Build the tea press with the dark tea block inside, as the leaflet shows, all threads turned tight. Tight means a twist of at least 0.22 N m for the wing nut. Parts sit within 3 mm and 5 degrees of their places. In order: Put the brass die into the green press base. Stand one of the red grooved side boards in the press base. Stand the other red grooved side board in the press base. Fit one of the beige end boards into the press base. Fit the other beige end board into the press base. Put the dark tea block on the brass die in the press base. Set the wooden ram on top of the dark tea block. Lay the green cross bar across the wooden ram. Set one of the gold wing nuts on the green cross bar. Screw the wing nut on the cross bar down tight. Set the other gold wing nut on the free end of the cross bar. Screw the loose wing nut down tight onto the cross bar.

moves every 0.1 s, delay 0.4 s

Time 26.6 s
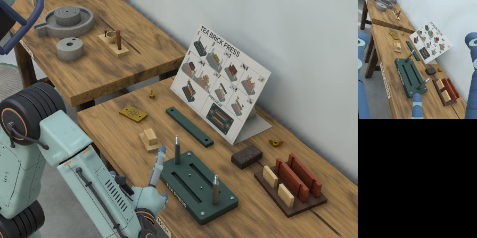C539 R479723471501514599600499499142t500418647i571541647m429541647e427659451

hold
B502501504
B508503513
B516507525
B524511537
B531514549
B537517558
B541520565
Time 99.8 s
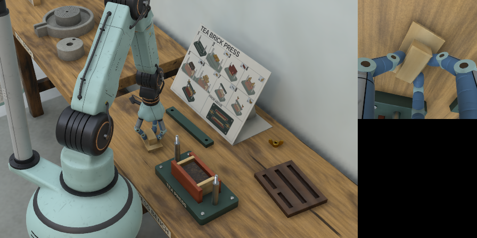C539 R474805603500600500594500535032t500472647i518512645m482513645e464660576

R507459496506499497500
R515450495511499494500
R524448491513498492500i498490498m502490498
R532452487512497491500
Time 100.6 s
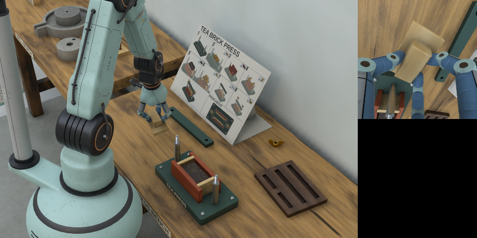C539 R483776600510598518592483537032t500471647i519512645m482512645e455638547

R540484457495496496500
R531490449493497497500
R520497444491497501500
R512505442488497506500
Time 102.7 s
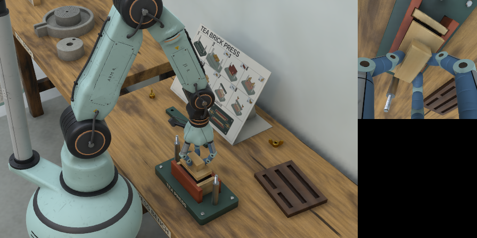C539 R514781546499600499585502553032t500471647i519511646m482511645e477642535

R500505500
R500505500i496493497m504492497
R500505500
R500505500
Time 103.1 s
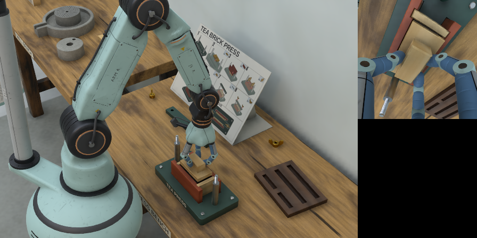C539 R514783546496600497584505553029t500471647i515512644m485513644e479644536

R500503500
R500501500
hold
hold
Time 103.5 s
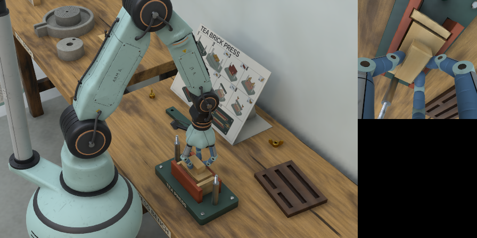C539 R514786546496600497584505553028t500471647i514512644m486512644e481645537

Rt500509497i497495498m503495498
Rt500503499i499498499m501498499
Rt500499500i501501500m499501500
Rt500497500i503501500m497501500
Rt500495500i506503501m494503501
Rt500484500i521509502m479508502
Rt500488500i519507502m481507502
Rt500494499
Rt500501500m494502501
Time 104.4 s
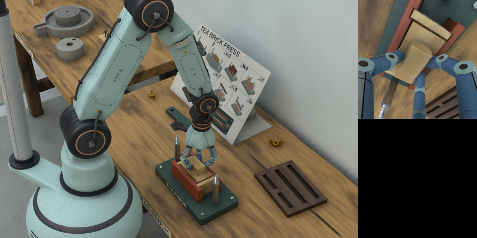C539 R514786546496600497584505553035t500468647i517514644m483514644e481645537

hold
hold
R501499501
R501498501
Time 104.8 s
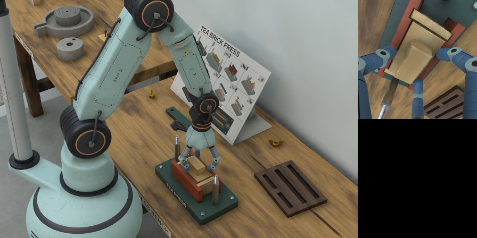C539 R514786546496600497584505553067t500458647i535521646m465521646e481645537

R500492500
R501485501
R503477506501500499500
R508474514502500496500
R517481529505500491500
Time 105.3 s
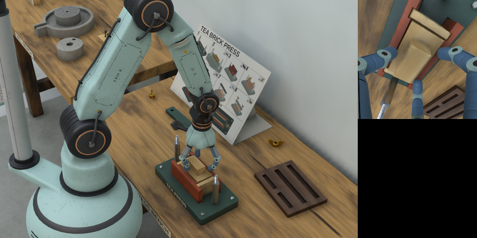C539 R514786547496600497584505553067t500458647i535521646m464521647e480644536

R524492543508499486500
R525501551510499484500
R521508553511499486500
R516513555509499491500
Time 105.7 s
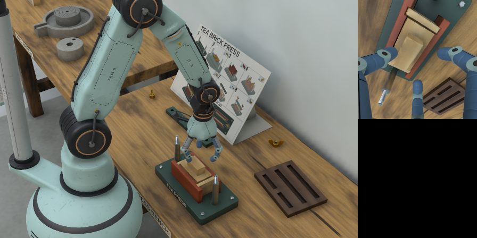C539 R517776551501600500585499553067t500458647i535521646m464521647e472640535

R510516556506499496500
R500518556505498499500
R490520556503498501500
R482520553499499505500
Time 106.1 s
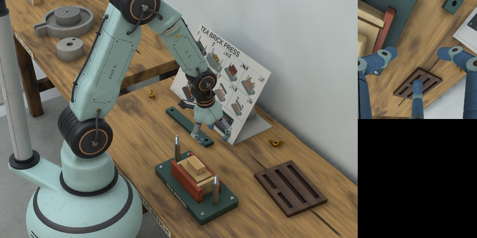C539 R528777574521597513581475553067t500458647i536521646m464521647e475644543

R477521551495499509500
R473522548491499512500
R473523542489499512500
R476523534491499509500
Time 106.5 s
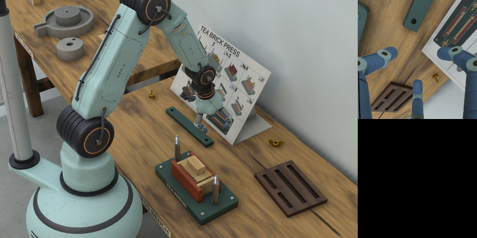C539 R527785598521596518580473553067t500458647i536521646m464521647e479653557

R482521524494500505500
R489517514497500503500
R495514506
R498507502
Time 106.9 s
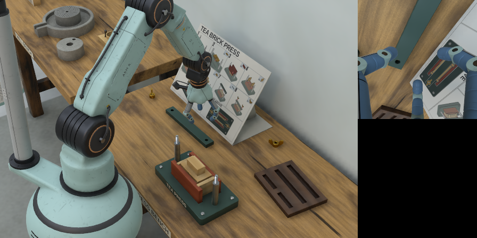C539 R517793616506600506582492556067t500458647i536521646m464521647e480663570

hold
R500500500
hold
hold
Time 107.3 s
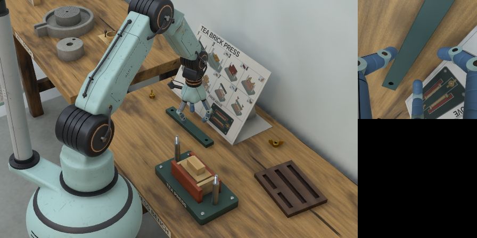C539 R511802624500600500582500557067t500458647i536521646m464521647e480672578

R500501500
R496505500
R493511501499500500500
R494515501
R497517500
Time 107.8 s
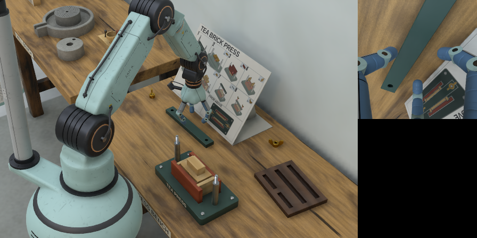C539 R511802624500600501582500557067t500458647i536521646m464521647e480672578

R499514500
R500510500
R500504500
hold
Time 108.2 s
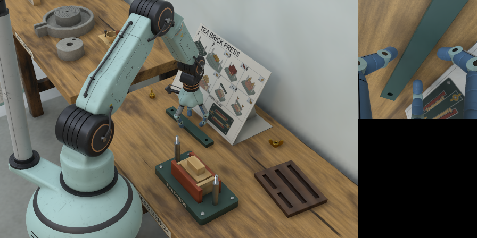C539 R509808624500600500582500557067t500458647i536521646m464521647e481675581

hold
hold
Rt500512500i491494501m510494500
hold
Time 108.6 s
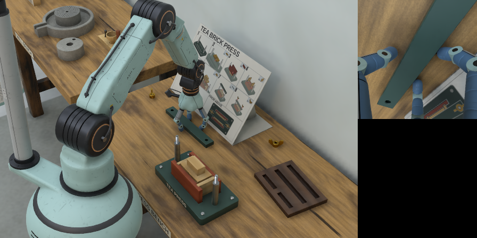C539 R509810624500600500582500557067t500458647i536521646m464521647e481677582

Rt500513500i490494500m510493500
Ri489493500m510493500
Rt500503499i499498499
Rt500509497i494494497m507494497
R500501500t500515494i487490493m512491493
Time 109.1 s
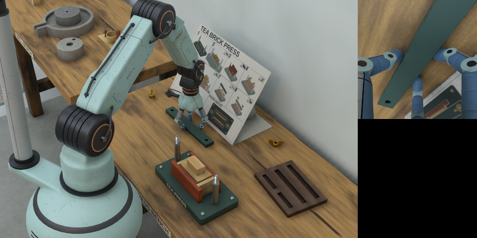C539 R509810624500600500582500557049t500468647i528517647m472517647e481677582

Rt500520492i482487491m516487490
Ri485487492m513487492
Rt500518493i491487494m509487494
Ri494487495m507487495
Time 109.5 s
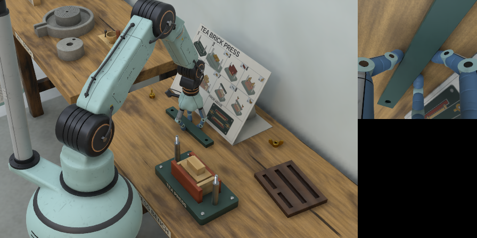C539 R509811624500600500582500557042t500469647i524516646m478516646e481677582

Ri494486495m506486495
hold
R500497500i495486496m506485495
R500492500
R500484497501500499500
R500475493502500499500i496486496m504486496
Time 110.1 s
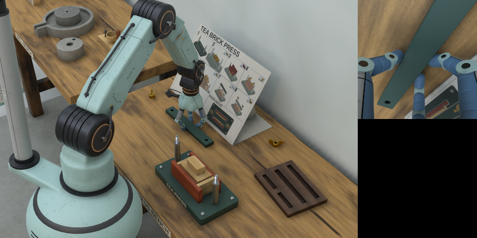C539 R509811624500600500582500557037t500469647i519515644m481515644e481677582

R501467485504500498500
R502462474507500495500
R501462465509500493500i497486496m503486496
R501464459510501492500
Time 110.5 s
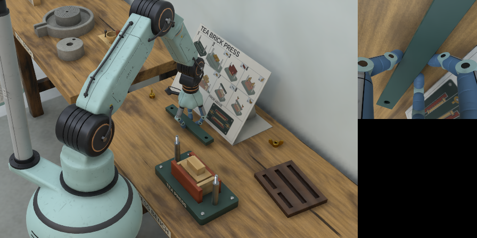C539 R509804623501600501582498557037t500468647i519514645m481514644e480672579

R502467456508501493500i498486496m502486496
R503470456504501496500
R504470455501501497500
R504472455498501498500
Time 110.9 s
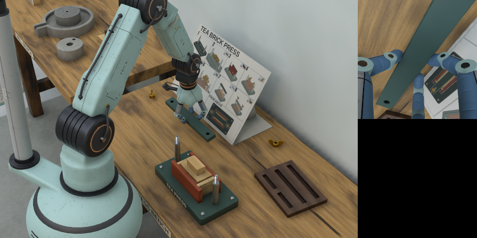C539 R510788609512598515582482555037t500467647i519513645m481513645e474653563

R504473454497502500500i488491494m512492494
R504474453496502501500
R504476452494501503500
R505478452492501506500
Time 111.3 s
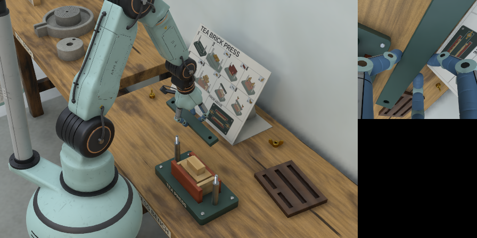C539 R511775589518597518581475553037t500467647i519513644m480513644e466641546

R506482451492501508500i493489495m506490496
R506487451492501509500
R505497457493501508500
R504511468494500506500
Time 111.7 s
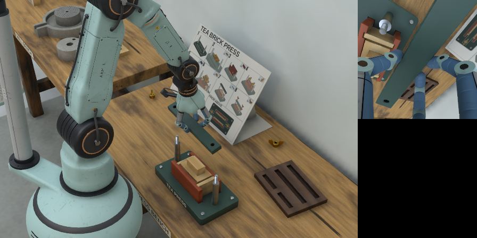C539 R512766570515598512583481553033t500468647i515514644m485514643e460636535

R503517480496500505500
R502516491i494488495m505489496
R501510497
hold
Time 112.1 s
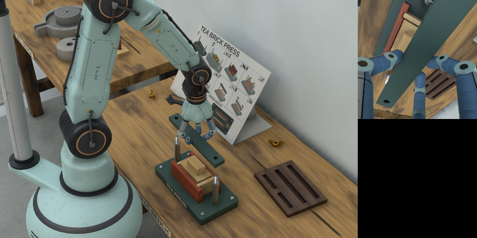C539 R514765548503600502584497553033t500468647i515514644m485514643e460635529

hold
R500499501
Ri495487495m504488496
R500500501498500501500
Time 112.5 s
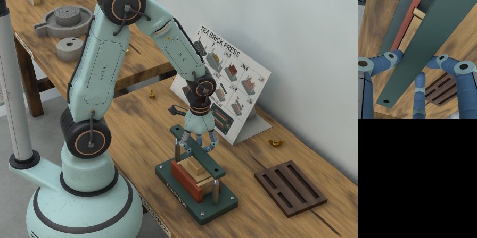C539 R514770546500600500585500553033t500468647i515514644m485514643e465637530

R500502502496499503500
R500503503495498503500
R501504502
R500504500
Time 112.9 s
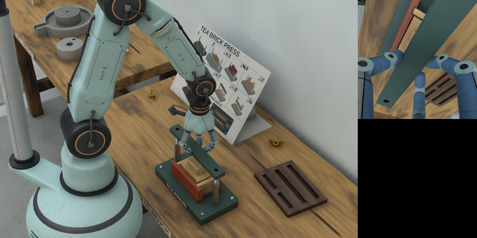C539 R514770546500600500585500553033t500468647i515514644m485514643e465637530

R500504499500500501500
R500504500i496486495
R500504500
R500504500
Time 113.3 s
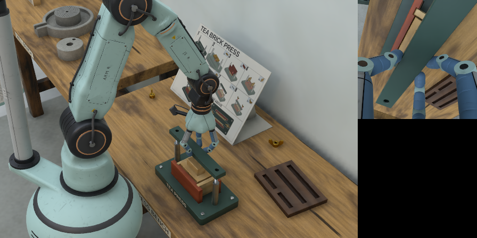C539 R514772547497600495584505555033t500468647i515514644m485514643e468638533

R500504500m503488497
R500504500
R500503500
R500503500
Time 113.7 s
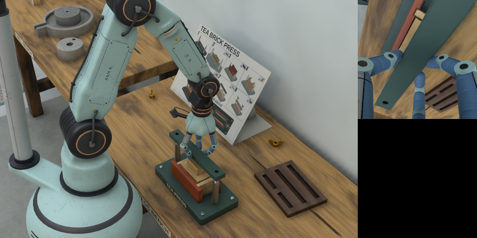C539 R514774547496600495584506555033t500467647i515514644m485513643e471639534

R500504500
R500504500i497486496m503488496
R500504500
R499504500
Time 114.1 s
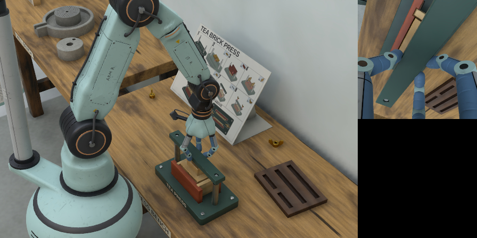C539 R514776547496600495584506555033t500467647i515514644m485513644e473640534

R499504501
R500504501
R500504500
R500503500
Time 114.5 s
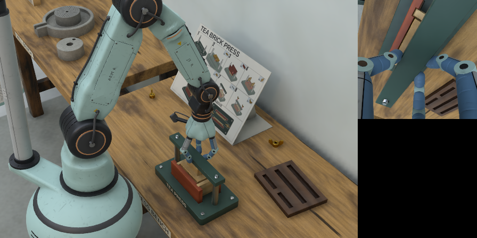C539 R514779547496600495584506555033t500467647i515513644m485513643e475641535

R500502500i498486496m501488497
hold
hold
R500502500t500514496i497494498m502495499
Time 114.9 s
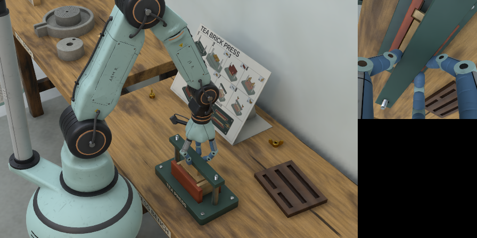C539 R514780547497600495584506555033t500467647i515513643m485513643e476642536

R500501500t500503499i500498500m500498500
R500495500t500499500i501501500m499501500
R500487501t500497500i503502500m497502500
R498475503501497499500t500494500i509504501m491504501
R496468509502493498500t500493499i514505502m486505502
R490469526503489496500t500499499i513504502m488504502
R485475542505485494500i509502502m491502502
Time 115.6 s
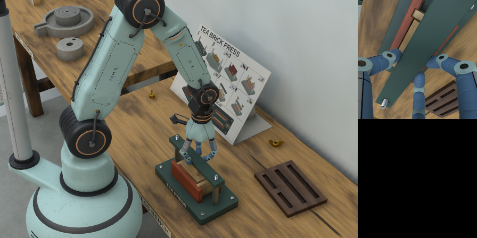C539 R514780547496600495584506555035t500465648i516514644m484513643e475642535

R482486551507481492500t500503500
R481497555509477490500
R480505555509472490500i501500500
R481509554507467490500i501500500
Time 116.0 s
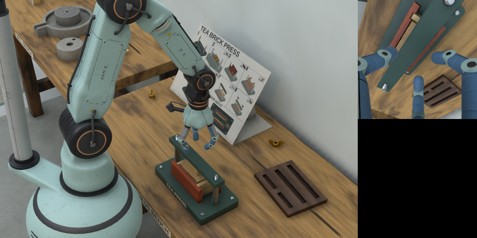C539 R511766555502600499576499565057t500460647i529519645m471518645e460635532

R481511554505463491500
R481513554502460492500
R482514554499457492500
R483515551497457493500
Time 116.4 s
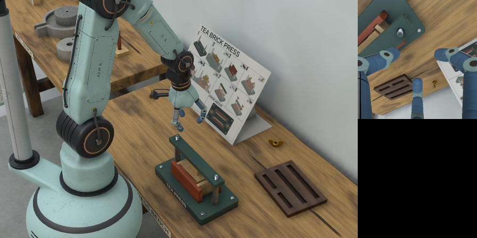C539 R504765577514598511551484585059t500462647i532519646m468518646e455635534

R484516549497458493500
R484517549497457492500
R483517550497457491500
R482518552496458492500
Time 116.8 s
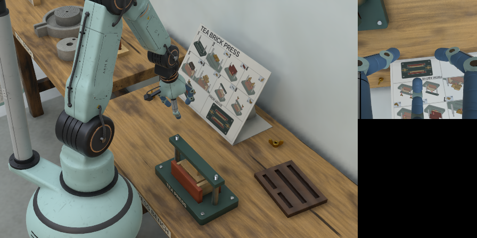C539 R496770603516596522484480597059t500462647i533519646m468518646e458640549

R483519553493461495500
R483520555490463497500
R483521555489468499500
R482521554488472500500
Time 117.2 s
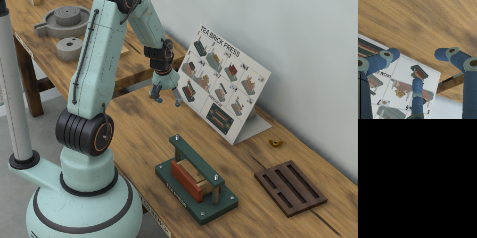C539 R489777625513596526427492568059t500462647i533519646m468518646e460649564

R483522553489477501500
R484524551490482502500
R487523541493488502500
R491520531496491501500
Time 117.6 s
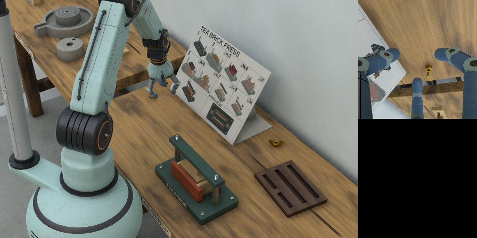C539 R481786649505599514402502522059t500462647i533519646m468518646e460665584

R495516519499494501500
R497514510501496500500
R499508504
hold
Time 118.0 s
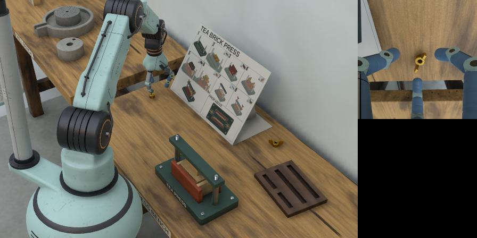C539 R474796669500600500400500496059t500462647i533519646m468518646e458688598

R500500500
hold
hold
R497502500
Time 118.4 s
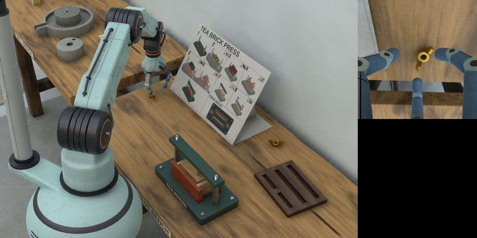C539 R473801673500600500400500491059t500462647i533519646m468518646e458693600

R493506499499500500500
R492511498
R493515499
R496515499
R499513500
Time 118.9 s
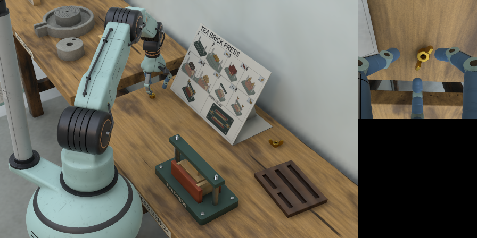C539 R472802673500600500400500491059t500462647i533519646m468518646e457693601

R500510500
R500507500
hold
hold
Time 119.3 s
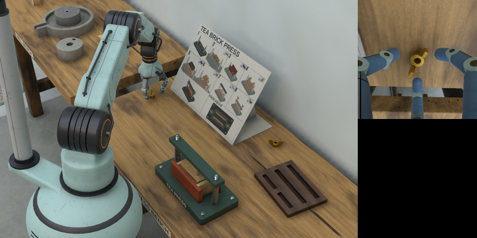C539 R470809672500600500400500491059t500462647i533519646m468518646e456697602

hold
Rt500512500i490494500m510494500
hold
Rt500513500i490494500m510494500
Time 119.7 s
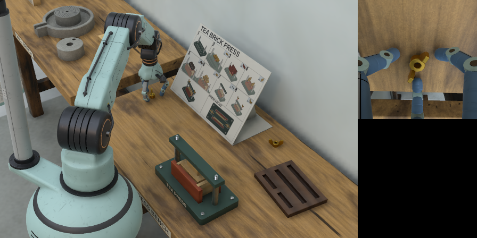C539 R470810672500600500400500491059t500462647i533519646m468518646e456698602

Rt500513500i490494500m510494500
Rt500513500i490494500m510494500
Rt500506500i489494500m510494500
Rt500500499i495497500m500500499
Rt500508496i493495496m506496496
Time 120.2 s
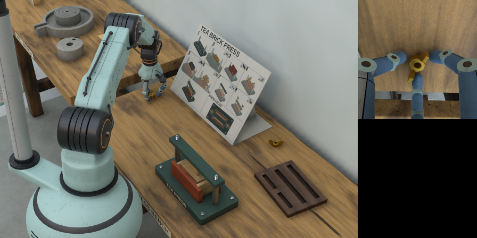C539 R470810672500600500400500491034t500476647i522513647m478513646e456698602

Rt500519491i482489488m518490489
Rt500528485i472483478m529484480
Rt500528483i470480475m530482477
Rt500527484i471479476
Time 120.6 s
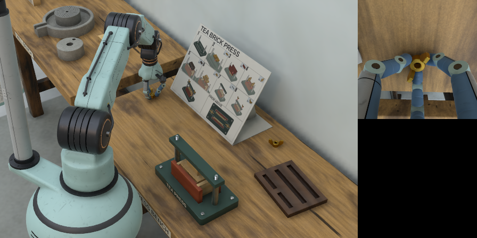C539 R470810672500600500400500491021t500481647i516510648m484509647e456698602

hold
Ri472479477m529482478
hold
R501496500
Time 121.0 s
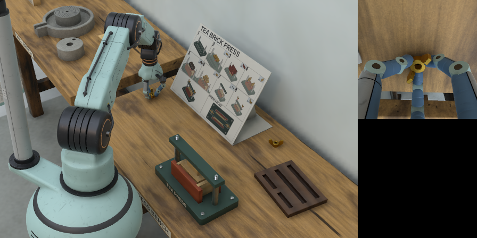C539 R470810672500600500400500491017t500484646i514511646m486509646e456698602

R501489499
R502481493502499500500i473478476
R504473484504499500500
R508468472507499499500
R511467458511498497500
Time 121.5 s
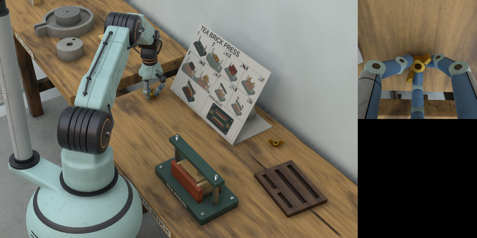C539 R470808672500600500400500491017t500484646i514511646m486508646e457697602

R513468448514498496500
R514471443514497495500
R515475441510497495500
R515478442504496496500i473477477
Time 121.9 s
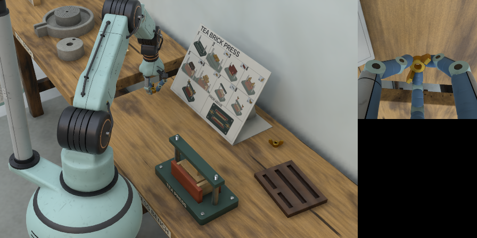C539 R473795661503599512401504489017t500484647i514510646m486508646e458674591

R516480443500496496500
R516481442498496497500
R516482442496496498500
R516482442494496498500i473477476m527482479
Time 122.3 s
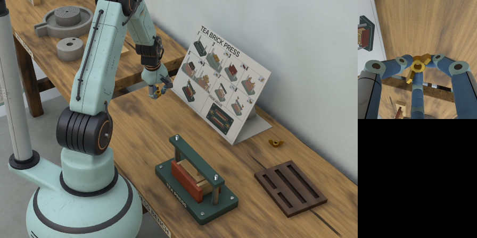C539 R480783636509596528402514486017t500484647i514510646m486508646e458653571

R517483442491496500500
R517484442487496503500
R518485442486497505500
R518487443486497506500
